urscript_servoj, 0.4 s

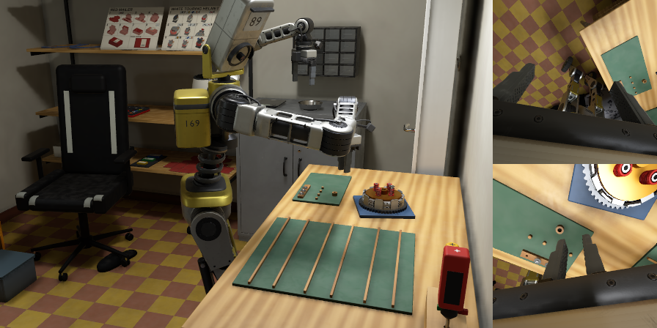R joints 79 31 -79 103 -98 97 -125, 425 -93 119, 0 1 -100, 27 -96 -1, 23. L joints 149 60 -124 99 -61 105 -125, 378 331 351, 0 0 -100, 35 -94 0, 110. Torso joints 468. Base. Camera -76 -1640 640, 11 95 -30, 99 -12 -1
servoj([1.3724, 0.5377, -1.3707, 1.7957, -1.7133, 1.6962, -2.1845]) # right
rq_move(202) # right
servoj([2.6030, 1.0551, -2.1580, 1.7351, -1.0586, 1.8396, -2.1795]) # left
rq_move(0) # left
set_torso([0.468])
set_base([0.000, 0.000, 0.0000])

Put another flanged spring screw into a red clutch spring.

servoj([1.3374, 0.3813, -1.4271, 1.9685, -1.7496, 1.7024, -1.9865]) # right
rq_move(198) # right
set_base([0.000, 0.000, -0.0001])
